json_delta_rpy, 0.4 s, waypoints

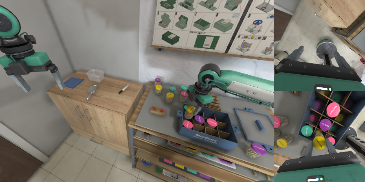R 477 -352 142, 0 0 -100, -99 -14 0, 45. L 501 284 333, 0 0 -100, 0 -100 0, 110. Base. Camera 139 -12 577, 76 -10 -64, -14 -99 0

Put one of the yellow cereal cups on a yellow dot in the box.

{"right": {"position": {"x": 0.5, "y": -0.5, "z": -46.1}, "grip": 0.38}, "left": {"position": {"x": 0.2, "y": -0.3, "z": 0.0}}}
